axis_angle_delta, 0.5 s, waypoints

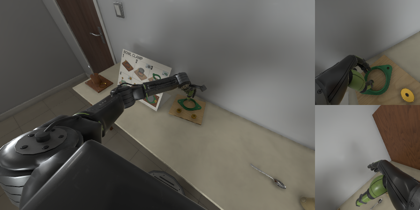R 208 -456 429, 80 47 -37, 52 -85 6, 96, tips 15 -12 123, 21 106 124, 4 106 125, -13 107 122, -28 104 102. L 629 62 85, -1 -15 -99, -99 14 -1, 28, tips 15 -25 124, 24 -68 125, 6 -68 125, -10 -41 66, -21 -39 60. Base. Head 27 51. Camera 89 33 614, 56 29 -78, 46 -89 0

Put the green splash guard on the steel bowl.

right position: 0.0 0.0 0.0; rotation: -0.71 -0.64 0.30 0.1
left position: 0.4 -0.1 -0.7; rotation: 0.46 0.46 -0.76 1.3; gripper: 2.8; thumb: 0.0 0.0 0.0; index: 0.0 -0.1 0.0; ring: 0.0 0.0 0.0; little: 0.0 0.0 0.0
base: 0.0 0.0 0.0
head: -0.7 -0.2
